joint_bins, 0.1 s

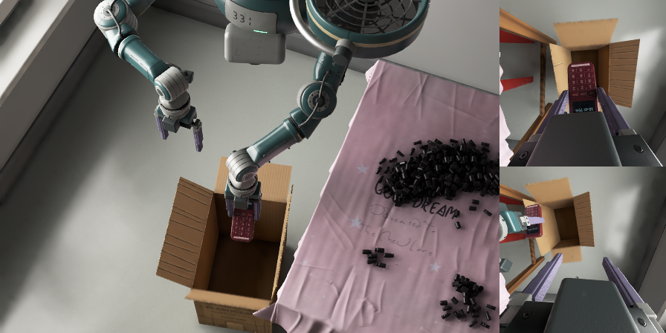R joints 75 27 -83 95 -104 91 -113, 348 -92 735, 0 0 -100, 0 -100 0, 80. L joints 54 5 -73 42 -126 71 -128, 400 87 574, 3 0 -100, 25 -97 0, 55. Torso joints 402. Camera 1155 460 2275, -45 -21 -87, -39 92 -2

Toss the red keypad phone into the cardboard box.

128 128 128 128 128 128 128 255 126 130 127 137 126 130 135 108 128
